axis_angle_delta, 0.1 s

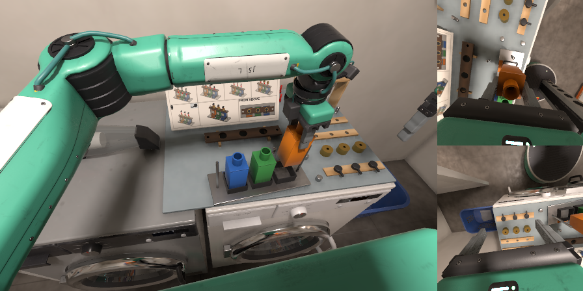R 351 -536 244, 0 0 -100, 0 100 0, 110. L 431 -278 201, 1 -11 -99, -100 -2 0, 50. Base. Camera 130 -19 567, 64 -13 -76, -20 -98 0

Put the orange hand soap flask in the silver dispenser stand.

right position: 0.0 0.0 0.0; rotation: -0.36 -0.93 0.12 0.1
left position: 0.0 0.1 -3.1; rotation: -0.43 -0.15 0.89 0.2; gripper: 3.7
base: 0.0 0.0 0.0
